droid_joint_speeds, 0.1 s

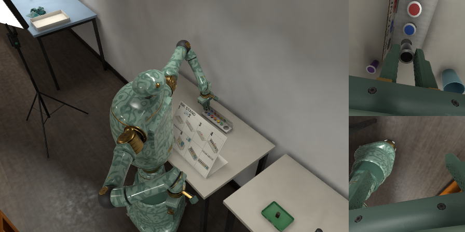R joints 117 84 -89 110 158 -144 85, 352 -448 371, 0 0 -100, 0 -100 0, 110. L joints 14 107 -60 124 75 -47 20, 231 504 82, 7 11 -99, -52 -85 -13, 22. Torso joints 416. Base. Camera 601 -1051 1541, -27 67 -70, 94 34 -3

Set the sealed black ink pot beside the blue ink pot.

[0.00, 0.00, 0.00, 0.00, 0.01, 0.00, 0.01, 0.00, -0.04, -0.10, -0.09, -0.10, -0.16, 0.10, -0.02, 0.84, 0.000, 0.000, 0.000, 0.00]
